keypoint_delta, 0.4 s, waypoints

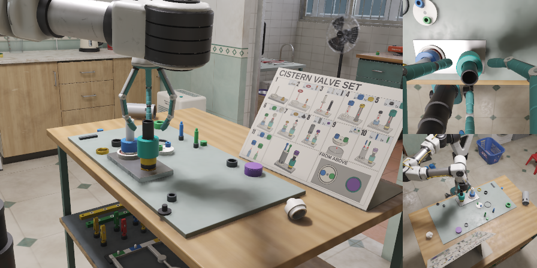R -124 290 961, 0 100 0, 11 0 -99, 69, tips 0 -41 199, 35 21 200, -36 21 199. Base. Camera 1240, 1 31 95, 100 -3 0

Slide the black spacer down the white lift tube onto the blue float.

R472467546498500505499500496t500500500i500500500m499501500 B500500500
